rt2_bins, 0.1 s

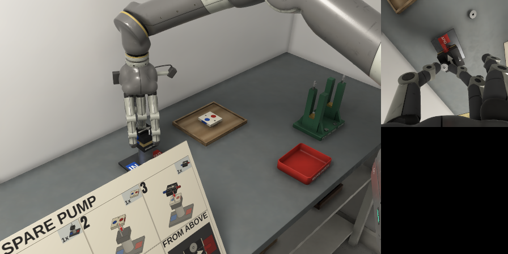R 742 -225 148, 1 -1 -100, -49 87 -1, 16, tips 0 -21 176, 30 95 177, 0 18 178, -30 95 176. Base. Camera 346 670 803, 22 -79 -57, -96 -29 3

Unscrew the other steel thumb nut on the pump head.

0 128 128 128 128 129 139 253 128 128 128 128 128 128 128 128 128 128 128 128 128 128 128
